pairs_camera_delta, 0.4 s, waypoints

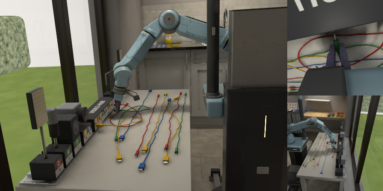R -131 69 1425, -16 94 29, 15 -27 95, 10. Base. Camera 469, -6 -96 -26

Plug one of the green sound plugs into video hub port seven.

position x=-5 y=+1 z=+2 rotation rx=-0.4 ry=+0.5 rz=+0.0 grip=-10
